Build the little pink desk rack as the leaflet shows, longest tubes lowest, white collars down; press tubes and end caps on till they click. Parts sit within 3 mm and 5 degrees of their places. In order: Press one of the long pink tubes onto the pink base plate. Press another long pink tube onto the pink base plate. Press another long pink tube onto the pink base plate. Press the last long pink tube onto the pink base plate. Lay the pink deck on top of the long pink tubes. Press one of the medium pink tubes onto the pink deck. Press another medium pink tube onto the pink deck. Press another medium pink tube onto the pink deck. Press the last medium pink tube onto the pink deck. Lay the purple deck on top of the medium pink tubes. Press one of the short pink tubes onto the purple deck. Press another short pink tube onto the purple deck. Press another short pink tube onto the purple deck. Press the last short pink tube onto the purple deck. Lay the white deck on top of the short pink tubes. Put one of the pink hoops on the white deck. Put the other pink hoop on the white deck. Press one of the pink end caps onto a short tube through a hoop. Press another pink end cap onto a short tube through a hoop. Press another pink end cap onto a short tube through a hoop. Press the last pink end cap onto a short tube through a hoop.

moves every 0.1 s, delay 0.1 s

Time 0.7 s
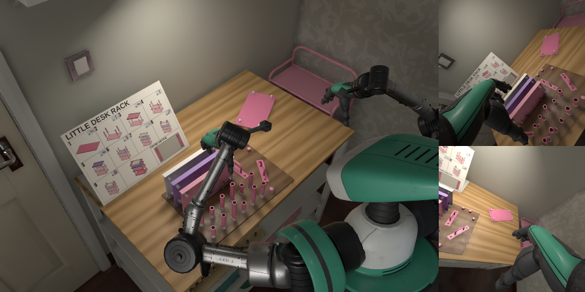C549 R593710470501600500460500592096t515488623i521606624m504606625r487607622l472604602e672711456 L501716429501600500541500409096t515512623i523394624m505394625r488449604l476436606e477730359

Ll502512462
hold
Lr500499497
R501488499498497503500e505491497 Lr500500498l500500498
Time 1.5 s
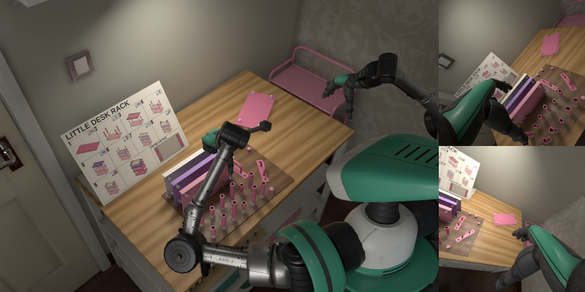C549 R593698469491599492450503587096t515488623i521606624m504606625r487607622l472604602e675705454 L501716429501600500541500409096t515512623i524395624m506394625r490460566l478461560e477730359

R501466494490490514500
R501471492490490514500
R501475491490491514500
R501480490489491514500
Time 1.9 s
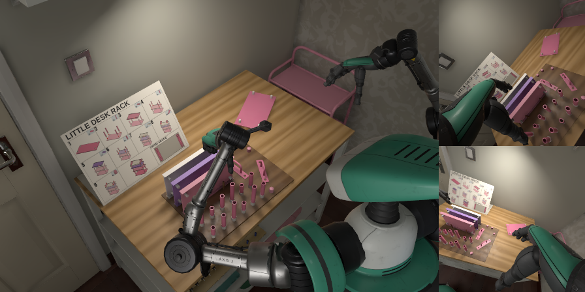C549 R593684465474593475438503578096t515488623i521606624m504606625r487607622l472604602e674705454 L501716429501600500541500409096t515512623i524395624m506394625r490460566l478461560e477730359

R501485489489492514500
R501490489489492514500
R501496488488493514500
R501502487487493514500
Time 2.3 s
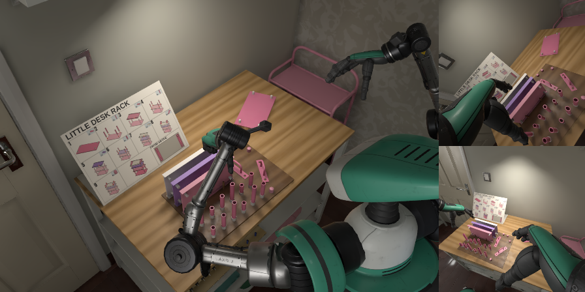C549 R593678460461582458428502570096t515488623i521606624m504606625r487607622l472604602e677711454 L501716429501600500541500409096t515512623i524395624m506394625r490460566l478461560e477730359

R501508486487494514500
R500514485487495514500
R500521485487496514500
R501529484487496514500
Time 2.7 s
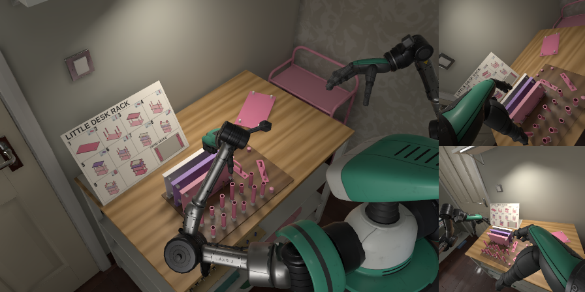C549 R592682454450563441423499564096t515488623i521606624m504606625r487607622l472604602e685723450 L501716429501600500541500409096t515512623i524395624m506394625r490460566l478461560e477730359

R501537483486497513500
R501543483486498511500e535532465
R500545484487499509500
R500547486488500507500
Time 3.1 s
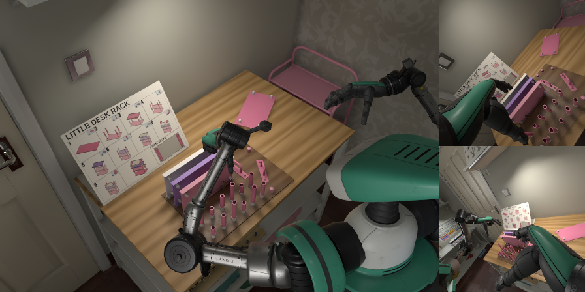C549 R592696446443541429421497562096t515488623i521606624m504606625r487607622l472604602e698736437 L501716429501600500541500409096t515512623i524395624m506394625r490460566l478461560e477730359

R500551486488500506500e509544465
R500555486488501505500e501551462
R500557486489501504500
R499558486490501502500
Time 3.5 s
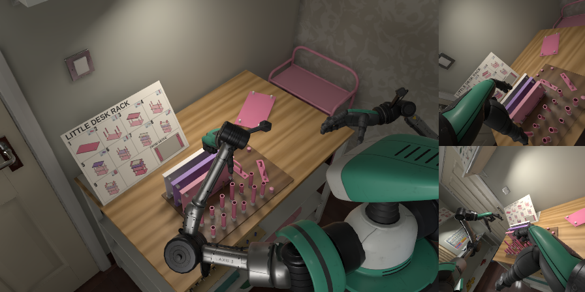C549 R592716441439523424422500563096t515488623i521606624m504606625r487607622l472604602e701755421 L501716429501600500541500409096t515512623i524395624m506394625r490460566l478461560e477730359

R499558485490502500500
R498558486490502498500
R498557486490502496500
R498557486490502494500e507503469
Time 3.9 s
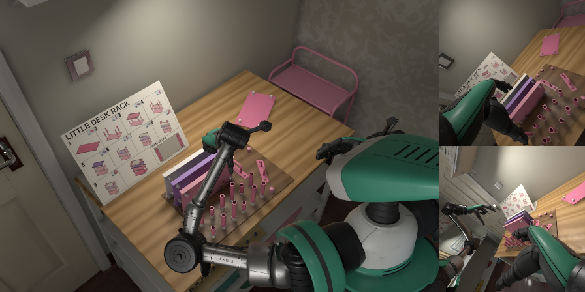C549 R592739435436512424424509565096t515488623i521606624m504606625r487607622l472604602e702764403 L501716429501600500541500409096t515512623i524395624m506394625r490460566l478461560e477730359

R497556485490503492500
R496555484490502491500
R495553484489502488500
R494549485489501485500
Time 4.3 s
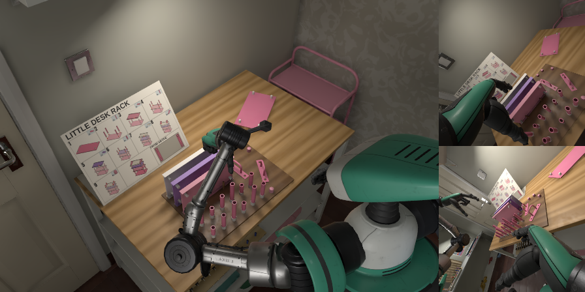C549 R590762428435507424428527564096t515488623i521606624m504606625r487607622l472604602e704763395 L501716429501600500541500409096t515512623i524395624m506394625r490460566l478461560e477730359

R494541486489501484500
R494534487489500484500
R495526489490499483500
R495520492490498483500
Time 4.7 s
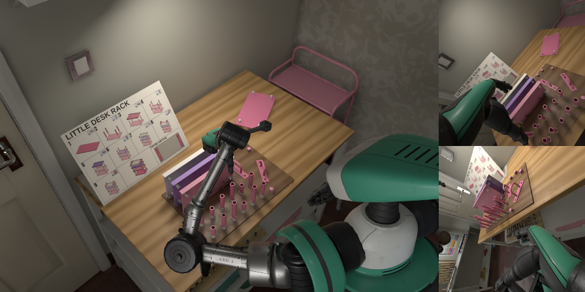C549 R588778423436509423437552558096t515488623i521606624m504606625r487607622l472604602e706760400 L501716429501600500541500409096t515512623i524395624m506394625r490460566l478461560e477730359

R496516495490498484500
R498513498491498485500
R499508499495499490500
R500503500
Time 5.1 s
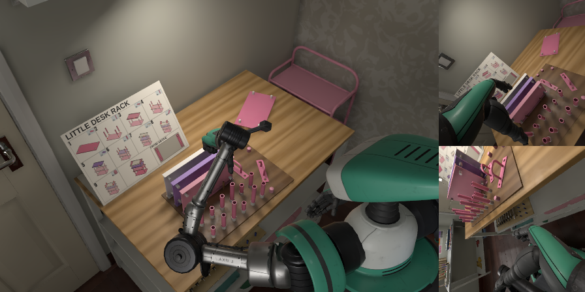C549 R586784421441512420449571548096t515488623i521606624m504606625r487607622l472604602e704760408 L501716429501600500541500409096t515512623i524395624m506394625r490460566l478461560e477730359

R500500499500500499500
hold
R500499500
hold
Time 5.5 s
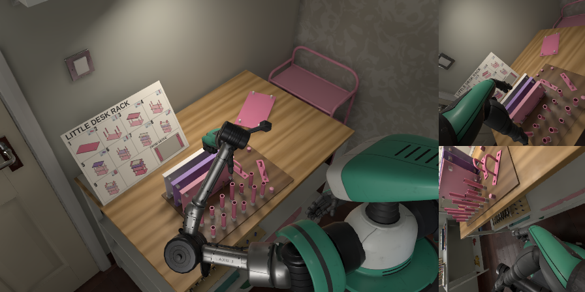C549 R586785421441513420451573548096t515488623i521606624m504606625r487607622l472604602e704759408 L501716429501600500541500409096t515512623i524395624m506394625r490460566l478461560e477730359

hold
R500499500
hold
hold
R500499499
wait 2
R500498500 L500498499
R500494500e500494501 L501493499e501495499
R500488500e500487501 L501487499e502489498
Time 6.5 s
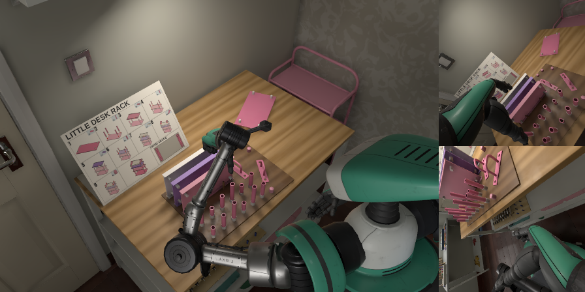C549 R586784420441513420451573548096t515488623i521606624m504606625r487607622l472604602e704759408 L501715429501600500541500409096t515512623i524395624m506394625r490460566l478461560e477729359

R500483500e500481500 L501481498501500500500e504482496
R500479499500500501500e500477500 L501478498e504479495
R500475500e500475500 L500474499e505475496
R501472501501500500500e500474500 L500472500e505474498
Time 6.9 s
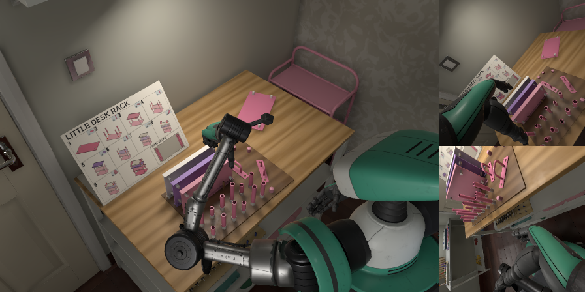C549 R586775420441512420450572548096t515488623i521606624m504606625r487607622l472604602e704750409 L501706428501600501541501409096t515512623i524395624m506394625r490460566l478461560e479720358

R501473500e500475499 L500474500e505475498
R500477500e499477499 L500477500e504476496
R500480500e499479498 L500480500e504478494
R500480500e499479498 L500480500e504478495
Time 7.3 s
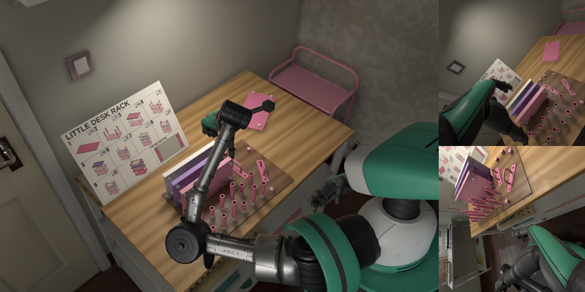C549 R586765421441513420450572548096t515488623i521606624m504606625r487607622l472604602e704740408 L501696429501600501541501409096t515512623i524395624m506394625r490460566l478461560e481710357

R500478500e499478498 L500478500e504478496
R500479500e499478498 L500479500e504478496
R500478499e499478498 L501478500e504478496
R500478500e499478499 L500478500e504478497
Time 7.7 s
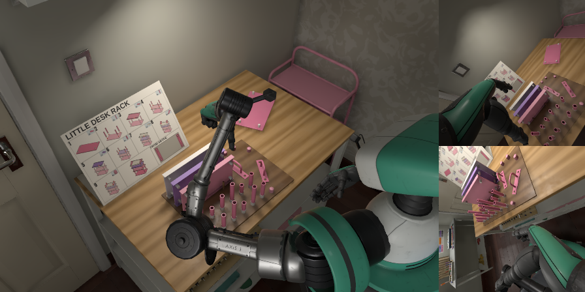C549 R586756420441513420450572548096t515488623i521606624m504606625r487607622l472604602e704731407 L501687429501600501541500409096t515512623i524395624m506394625r490459566l478461560e482701355

R500478500e499478499 L500478500e503478497
R500481500e499479498 L500481500e503479496
R500480500e499478498 L500480500e503479497
R500479500e499477499 L500479500e503478497
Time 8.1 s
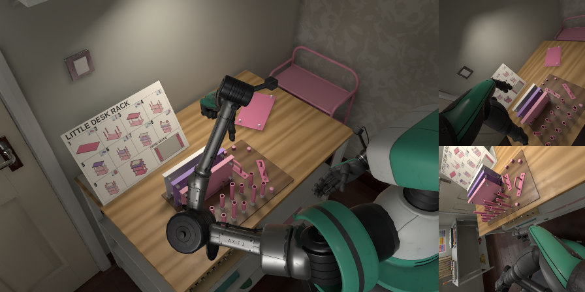C549 R586748421441513420450572548096t515488623i521606624m504606625r487607622l472604602e703722407 L501679429501600501541501409096t515512623i524395624m506394625r490459566l478461560e484692354

R500477500499500500500e499477499 L500478501e503477498
R500477500e499477499 L500478501e503477499
R501478500e500477499 L500478501e503478499
R501480500e500478499 L500480500e503480499
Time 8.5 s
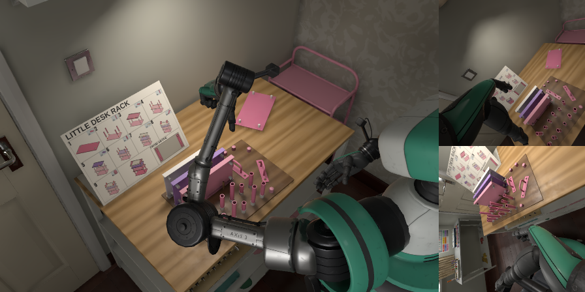C549 R586738421441512420450572548096t515488623i521606624m504606625r487607622l472604602e703713406 L501669429501600501541501409096t515512623i524395624m506394625r490459566l478461560e485683354

R500480500e500478499 L500480500e503480499
R500480500e499477500 L500480500e503480499
R500483500e499478499 L499483501e503481498
R500488500e499481499 L499488501e502485497
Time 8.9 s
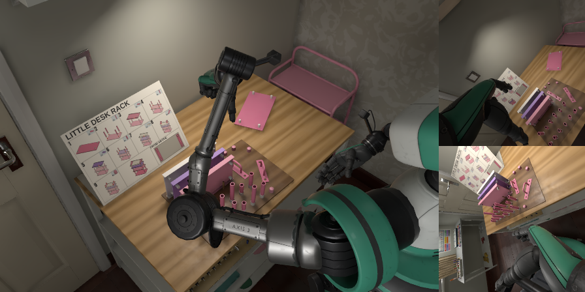C549 R586731421442512420450572548096t515488623i521606624m504606625r487607622l472604602e703704406 L501662429501600501541501409096t515512623i524395624m506394625r490459566l478461560e486675353

R500493500e499488500 L500494500
hold
R500499500 L500500500499500500500
hold
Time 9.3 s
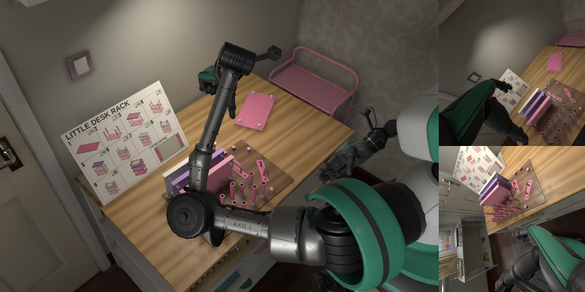C549 R586729420442512420450572548096t515488623i521606624m504606625r487607622l472604602e702701406 L501661429501600500541500409096t515512623i524395624m506394625r490459566l478461560e487673352

hold
hold
B501498499
B506492496
B514482490
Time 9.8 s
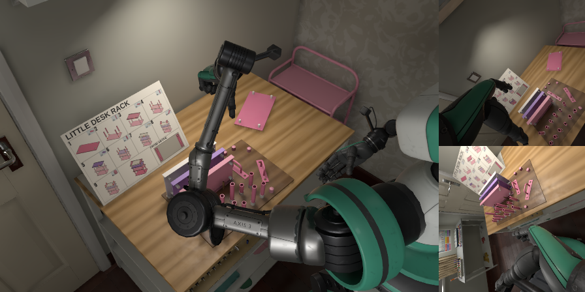C549 R587729421441513420450572548096t515488623i521606624m504606625r487607622l472604602e704701407 L501660429501600500541500409096t515512623i524395624m506394625r490459566l478461560e487673354

B522472484
R503501506499500500500 B528462480
B534455476
B538449473
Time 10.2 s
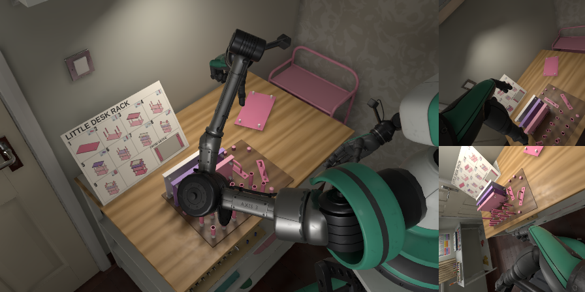C549 R598729435438513423453572550096t515488623i521606624m504606625r487607622l472604602e716701417 L512660448501600500537500407096t515512623i524395624m506394625r490459566l478461560e497673376

B540446471
B540445471
B539447471
B536450473
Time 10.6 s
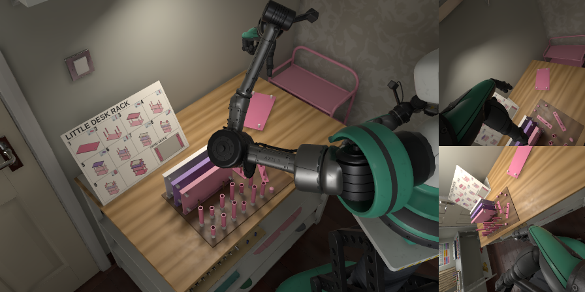C549 R619729459432512428457572554096t515488623i521606624m504606625r487607622l472604602e735701431 L535660479501600500529500404096t515512623i524395624m506394625r490459566l478461560e514673408

B533456476
B527464480
B521473485
B513483491
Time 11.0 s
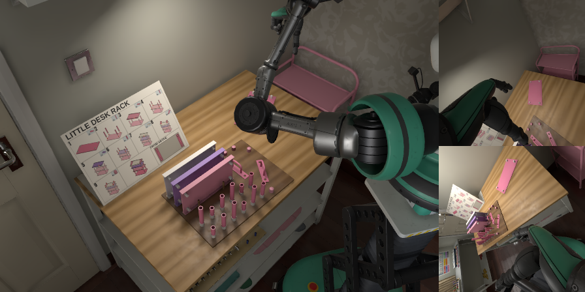C549 R638729477427512433460573556096t515488623i521606624m504606625r487607622l472604602e749701440 L556660502500600499523499403096t515512623i524395624m506394625r490459566l478461560e527673430

B506493496
B505495497
B510491494
B518484490
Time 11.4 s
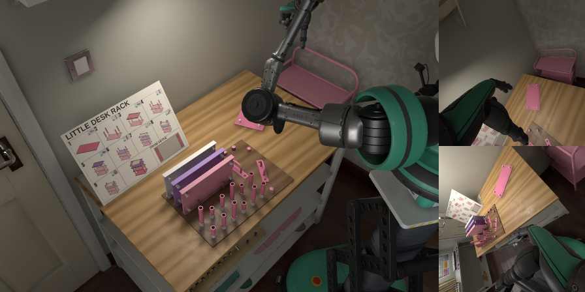C549 R641728480426513434461572557096t515488623i521606624m504606625r487607622l472604602e752701443 L559660506501600500521500402096t515512623i524395624m506394625r490459566l478461560e530673436

R504502506 B524479486
B531473482
B535468479
B539465477
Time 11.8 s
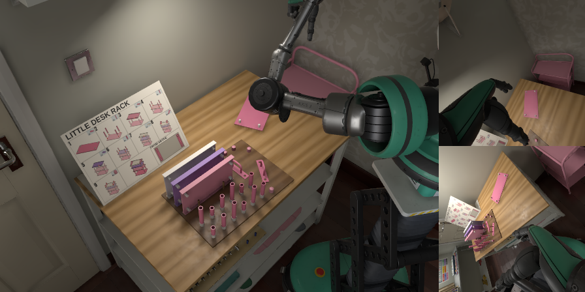C549 R652729493423512437464572559096t515488623i521606624m504606625r487607622l472604602e762701451 L571660523501600500517500401096t515512623i524395624m506394625r490459566l478461560e540673455

B541463476
B542462475
B542462475
B541463475
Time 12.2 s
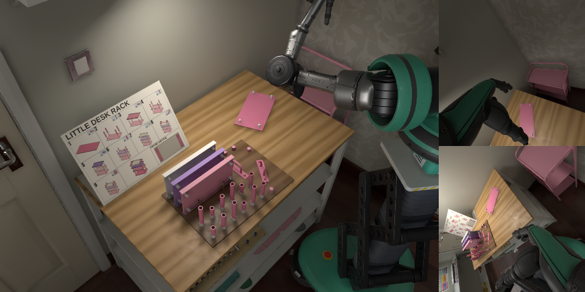C549 R669729511419513442468572561096t515488623i521606624m504606625r487607622l472604602e777701462 L591660547501600500510500401096t515512623i524395624m506394625r490459566l478461560e555673482

B539465477
B535468479
B530473482
B524478486
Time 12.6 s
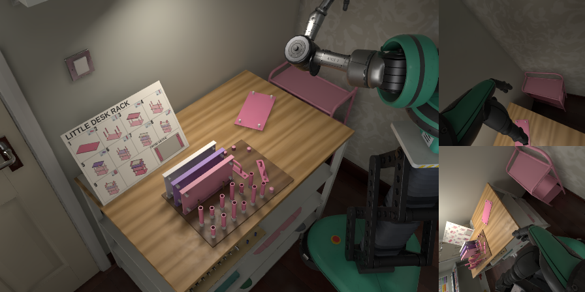C549 R687729528416512448472573563096t515488623i521606624m504606625r487607622l472604602e790701471 L611660568500600500504500400096t515512623i524395624m506394625r490459566l478461560e570673504

B517485490
B510491494
hold
hold
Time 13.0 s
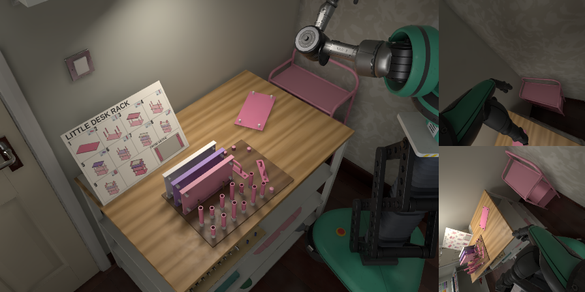C549 R695729534414512450473573563096t515488623i521606624m504606625r487607622l472604602e795701474 L620660576500600499501499400096t515512623i524395624m506394625r490459566l478461560e576673511

hold
hold
hold
L497503499501504494500t500498501i500502501m500502500e488503486
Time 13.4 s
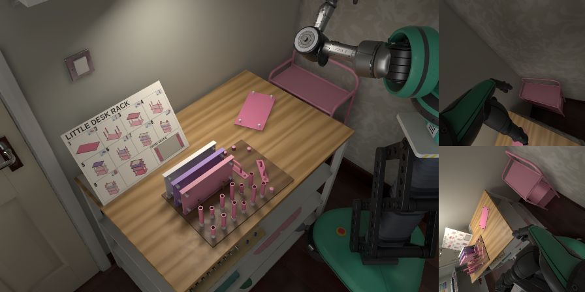C549 R694729533414513450473572564096t515488623i521606624m504606625r487607622l472604602e795701474 L619660575501600500501500400096t515512623i524395624m506394625r490459566l478461560e576673511

L491506493503508488500t500495501i500505501e476505470
L481512484505509483500t500484504i499511503m500508501r500500498l501500498
L475518478505507482500t500498501i500505500m500504500r500501500l501500500e465512436
L474519476504504485500t500498500m500505500e471509435
